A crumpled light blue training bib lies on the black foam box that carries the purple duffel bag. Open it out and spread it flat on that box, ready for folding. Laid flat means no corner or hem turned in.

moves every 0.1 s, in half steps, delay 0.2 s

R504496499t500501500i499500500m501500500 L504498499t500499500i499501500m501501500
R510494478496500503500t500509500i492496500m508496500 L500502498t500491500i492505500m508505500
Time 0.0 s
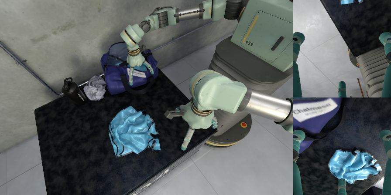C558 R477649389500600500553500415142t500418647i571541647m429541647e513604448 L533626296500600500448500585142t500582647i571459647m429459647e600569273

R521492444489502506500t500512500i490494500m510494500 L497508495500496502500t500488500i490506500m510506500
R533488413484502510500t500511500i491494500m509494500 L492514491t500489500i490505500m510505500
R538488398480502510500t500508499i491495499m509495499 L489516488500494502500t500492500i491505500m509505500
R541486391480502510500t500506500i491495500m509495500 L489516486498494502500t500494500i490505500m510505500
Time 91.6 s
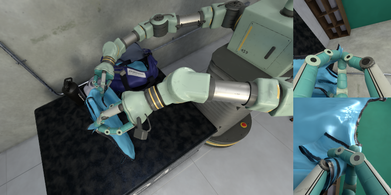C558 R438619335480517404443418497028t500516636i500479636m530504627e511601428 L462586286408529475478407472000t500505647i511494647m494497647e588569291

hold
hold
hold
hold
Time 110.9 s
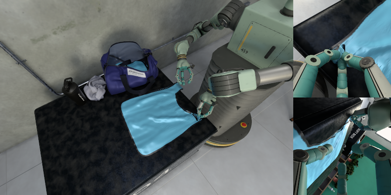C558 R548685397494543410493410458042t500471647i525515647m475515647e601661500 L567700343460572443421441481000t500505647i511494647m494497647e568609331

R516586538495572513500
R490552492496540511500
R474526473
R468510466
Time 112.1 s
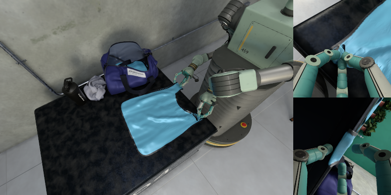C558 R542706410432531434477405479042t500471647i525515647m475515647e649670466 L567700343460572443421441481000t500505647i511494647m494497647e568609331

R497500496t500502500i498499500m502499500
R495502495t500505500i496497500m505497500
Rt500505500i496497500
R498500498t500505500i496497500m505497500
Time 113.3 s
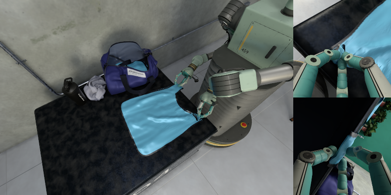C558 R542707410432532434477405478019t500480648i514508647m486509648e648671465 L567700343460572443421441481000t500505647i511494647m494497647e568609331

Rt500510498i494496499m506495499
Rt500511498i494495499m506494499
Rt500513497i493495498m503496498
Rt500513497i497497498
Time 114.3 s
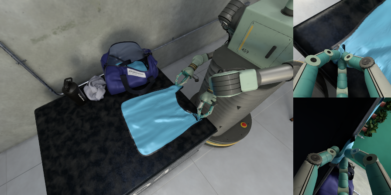C558 R543707410432533434476405478011t500485651i509508648m490510649e649670466 L567700343460572443421441481000t500505647i511494647m494497647e568609331

Rt500530482i475482481m527481480
hold
Ri477484482
hold
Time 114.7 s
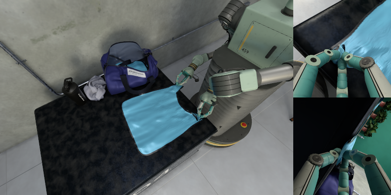C558 R543707410432532434476405478001t500491648i505506646m495507646e649670466 L567700343460572443422441481000t500505647i511494647m494497647e568609331

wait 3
R497490495
R500486498
R502486498m522483482
hold
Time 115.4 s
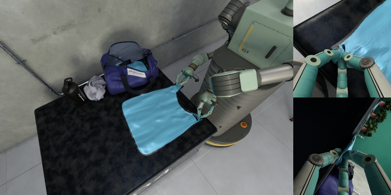C558 R543707410432532434476405478001t500491648i505506646m495507646e649670466 L567700343460572443421441481000t500505647i511494647m494497647e568609331

hold
R500494498
hold
hold
R500472498500496502500 L499478496504498499500
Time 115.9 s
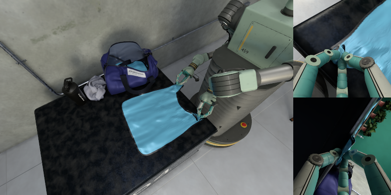C558 R543705410432532434477405479001t500491648i505506646m495507646e649670466 L567700343460572443421441481000t500505647i511494647m494497647e568609331

R497448495500492502500 L494456493506498501500
R481422486498486502500 L480432482511496502500
R460412474498482500500t500523487i480486485m519485485 L466420472515496505500
R437408462498478502500t500517491i487489491m513489491e398540532 L449414462517494505500
R422408451498476502500t500515493i490491494m510490494e365548528 L437412454518494506500
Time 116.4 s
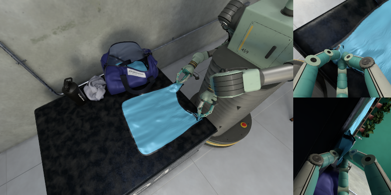C558 R542699409434531432478405478001t500491648i505506646m495507646e648670468 L566695342461574445422442478000t500505647i511494647m494497647e568604327

R413408445498474502500i490491493e341548523 L428410450518494506500
R408406444496476503500e326540516 L426410448516494507500
R408406444496478503500i489491493m511491493e320530507 L426408448516494507500
R411404445498480502500e320520497 L426408450514496507500
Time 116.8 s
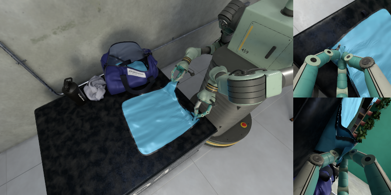C558 R531685402444530423482404476001t500491649i505506647m494506647e629677472 L556681336461578451424442470000t500505647i511494647m494497647e572591311

R413402445498484502500e325510486 L429404452512498510500
R415400446e333500474 L431402451509500512500
R418398448 L431400451507502513500
R419396447498500500500 L433400453505502515500
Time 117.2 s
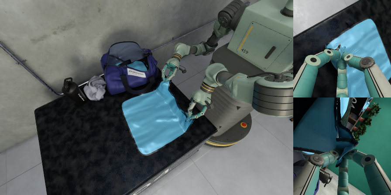C558 R516669392453528416486404476001t500491649i505506647m494506647e600681473 L543666328459580456427442463000t500505647i511494647m494497647e580579297

R420394449498502500500 L433398453503504516500
R420394449496504501500 L435398454501504516500
R422392449498504502500 L433396455501504516500
R422392449498506502500 L433398455501504514500
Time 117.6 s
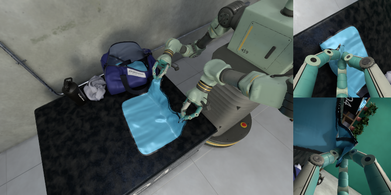C558 R502653383454527415487404476001t500491649i505506647m494506647e574679466 L531650320452578460431438461000t500505647i511494647m494497647e588570289

R422392449 L433398453501504516500
R419394447496504503500e383434441 L433398453501504516500
R418396448496504503500 L431400451502504518500
R417400446496506503500 L429402452500504520500e518484490
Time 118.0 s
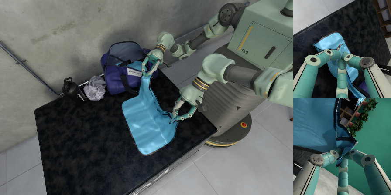C558 R488636375452526416487403478001t500491649i505506647m494506647e552672457 L519634312445574461436433462000t500505647i511494647m494497647e594564285

R415402444496506503500 L426406448499506523500e512490491
R414406442495506503500t500516492i488490492m512490492 L423410447497506525500
R412408441495506503500t500515492i489491493m511491493 L421412445498506527500
R410410441495506503500t500517491i487490491m513489491 L419414444496506527500
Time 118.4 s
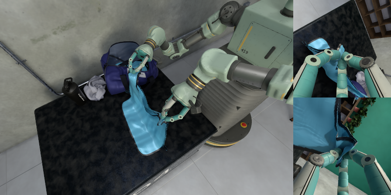C558 R474620366449524417487403480001t500491649i505506647m494506647e535660446 L507618305437568463442427464000t500505647i511494647m494497647e598561283

R410410441495506505500t500519490i485488489m515488489 L419414444496508529500
R410410441495506505500t500521488i482487487m518487487 L419416444494508530500
R410412441495506505500t500523487i480486485m520485485 L419416444494508530500
R410416439495506505500t500525485i478484482m522484482 L419420444494506530500
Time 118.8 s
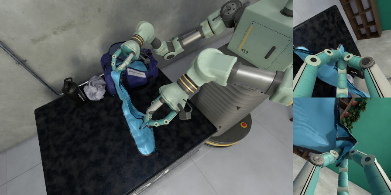C558 R458605356447521418488402483001t500491649i505506647m494506647e524647433 L493604296426557465452418467000t500505647i511494647m494497647e598562282

R412430441495506505500t500525484i477484481m523484481 L419432445494506530500
R414444442493508506500 L419446445492506530500
R419460445493508506500 L419464447490506531500
R422472449495510503500 L422476449491506533500
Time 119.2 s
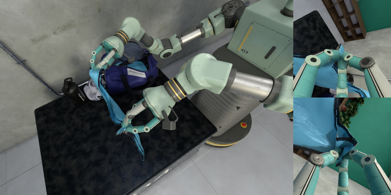C558 R442592346444517419490401486001t500491649i505506647m495506647e518632420 L478591286417543466465411471000t500505647i511494647m494497647e594566283

R424482449495510505500 L424484451489504533500
R429488452495510505500e496416450 L431488453490504531500
R452492467 L452492467492502520500
R474494485
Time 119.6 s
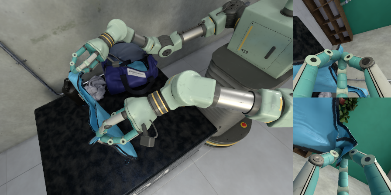C558 R428586338440513421492401490001t500491649i505506646m495507647e516619409 L464585278409527467480405477000t500505647i511494647m494497647e588576287

L497496496497500505500
Rt500520489i484487488m516487488
Rt500515492i490491493m510491493
hold
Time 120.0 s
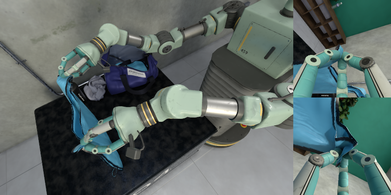C558 R421586333438511423493401492001t500491649i505506646m495507647e516611405 L457585274407518467488403480000t500505647i511494647m494497647e583581292

hold
R506498501
hold
hold
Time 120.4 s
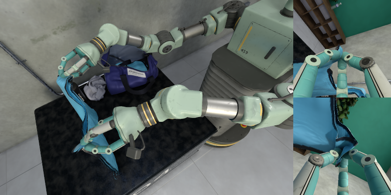C558 R421586333437511423493401492001t500491649i505506647m495506647e516611405 L457585273407517467489403481000t500505647i511494647m494497647e583581292

hold
hold
R504496501
hold
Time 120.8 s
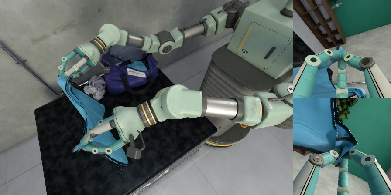C558 R421586333437511423493401492001t500491649i505506647m495506647e516612405 L457585274407517467489403481000t500505647i511494647m494497647e583581292

hold
hold
hold
hold
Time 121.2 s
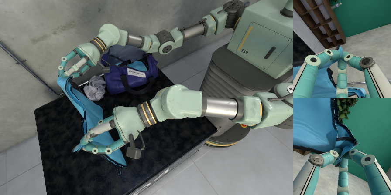C558 R421586333437511423493401492001t500491649i505506647m495506647e516611405 L457585274407517467489403481000t500505647i511494647m494497647e583581292

hold
hold
hold
hold
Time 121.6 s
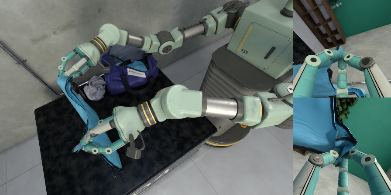C558 R421586333437511423493401492001t500491649i505506647m495506647e516611405 L457585274407517467489403481000t500505647i511494647m494497647e583581292

hold
hold
hold
hold
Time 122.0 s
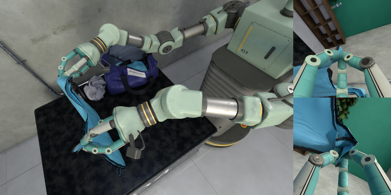C558 R421586333437511423493401492001t500491649i505506647m495506647e516611405 L457585274407517467489403481000t500505647i511494647m494497647e583581292

hold
hold
hold
hold
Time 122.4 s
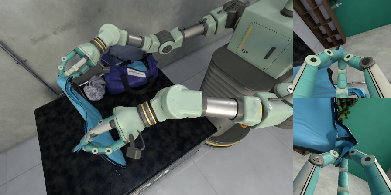C558 R421586333437511423493401492001t500491649i505506647m495506647e516611405 L457585274407517467489403481000t500505647i511494647m494497647e583581292

hold
hold
hold
hold
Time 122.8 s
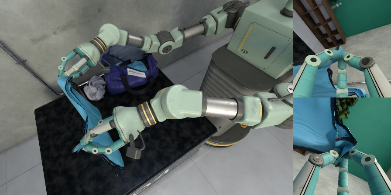C558 R421586333437511423493401492001t500491649i505506647m495506647e516611405 L457585274407517467489403481000t500505647i511494647m494497647e583581292

hold
hold
hold
hold
hold
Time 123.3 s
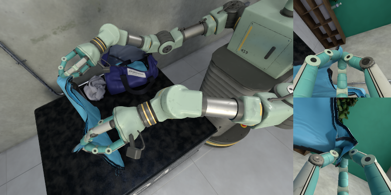C558 R421586333437511423493401492001t500491649i505506647m495506647e516611405 L457585274407517467489403481000t500505647i511494647m494497647e583581292

hold
hold
hold
hold
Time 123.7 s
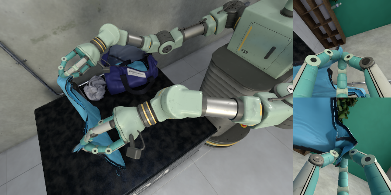C558 R421586333437511423493401492001t500491649i505506647m495506647e516611405 L457585274407517467489403481000t500505647i511494647m494497647e583581292

hold
hold
hold
hold
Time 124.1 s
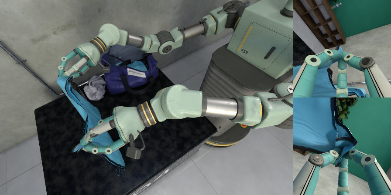C558 R421586333437511423493401492001t500491649i505506647m495506647e516611405 L457585274407517467489403481000t500505647i511494647m494497647e583581292

hold
hold
hold
hold
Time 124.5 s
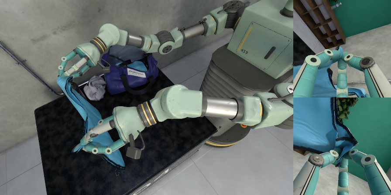C558 R421586333437511423493401492001t500491649i505506647m495506647e516611405 L457585274407517467489403481000t500505647i511494647m494497647e583581292

hold
hold
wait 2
Re494488511
Re490484529
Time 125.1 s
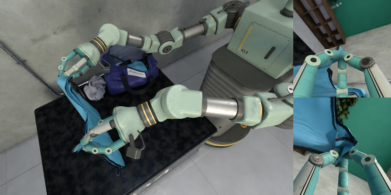C558 R421586333437511423493401492001t500491649i505506647m495506647e516611405 L457585274407517467489403481000t500505647i511494647m494497647e583581292

Re487480535
R505496503e489478535
Re491474533
Re490470529 L506496501
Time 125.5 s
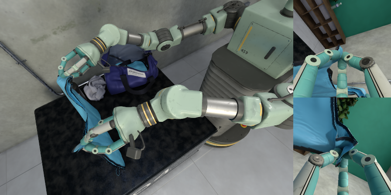C558 R421586333437511423494401492001t500491649i505506647m495506647e514610409 L457585273407517467489403481000t500505647i511494647m494497647e583581292

Re493472526
Re495472524
Re494468522
Re496466521
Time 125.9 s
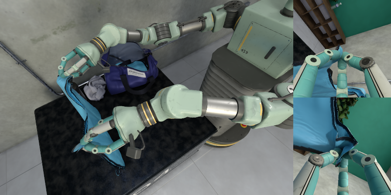C558 R421586333437511423493401492001t500491649i505506647m495506647e512606416 L457585274407517467489403481000t500505647i511494647m494497647e583581292

Re495466513
Re497468515
Re498466511 Le491506508
Re499468506
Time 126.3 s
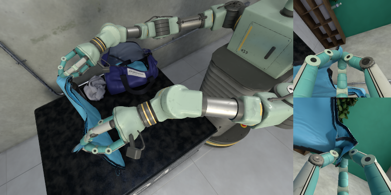C558 R421586333437511423493401492001t500491649i505506647m495506647e511601421 L457584274407517467489403481000t500505647i511494647m494497647e583581292

Re501464506
Re503466505
Re502466502
Re504470499
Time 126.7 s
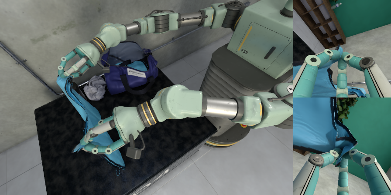C558 R421586333437511423493401492001t500491649i505506647m495506647e511595424 L457585273407517467489403481000t500505647i511494647m494497647e583581292

Re503472495
Re503472493
hold
Re505480493
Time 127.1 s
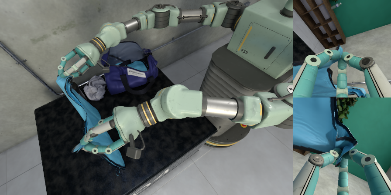C558 R421586333437511423493401492001t500491649i505506647m495506647e511589425 L457585274407517467489403481000t500505647i511494647m494497647e583581292

hold
R508496500e504482489
Re506484491
hold
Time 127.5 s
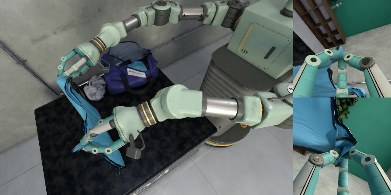C558 R421586334437511423493401492001t500491649i505506647m495506647e512585425 L457584274407517467489403481000t500505647i511494647m494497647e583581292

hold
R512510499e501498494 L511500502
R517524503502500498500 L515504503502500498500
R528538508504500497500 L526512507503500495500
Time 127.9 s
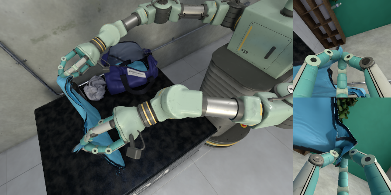C558 R421586334437511423493401492001t500491649i505506647m495506647e512582425 L457584274407517467489403481000t500505647i511494647m494497647e583581292

R538546515504498497500 L537520513502498491500e519490475
R550550522505496497500 L548532523502498489500
R559550528505494495500 L557542529503496485500
R567552537505494495500 L564550534505496483500
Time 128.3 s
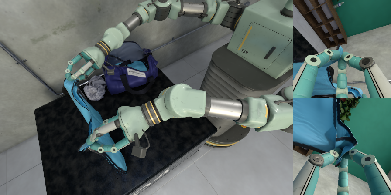C558 R425593335438513423492401490001t500491649i505506647m495506647e513580429 L461587275408521467486403480000t500505647i511494647m494497647e585580288

R574554540505492495500 L569554537504496481500
R583560546507492494500 L578560543506496478500
R592562550507492494500 L586564549507496476500e526476478
R600566557507492494500 L593568554506494472500e527474482
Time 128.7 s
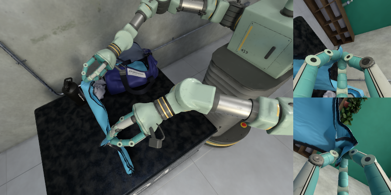C558 R435602341441517421490401487001t500491649i505506647m495506647e513577440 L471596280411530466477405477000t500505647i511494647m494497647e591578282

R605568560507492496500t500517491i487490491m513489491 L597568555508494470500e520472490
R605568562507492496500t500515492i489491492m511491492e515524581 L598570557508494468500
R605568562507492496500i489491493m510491493e518534584 L598570557508494468500
R605570560507494494500t500517491i487490491m513489491e518550584 L598574557508494470500
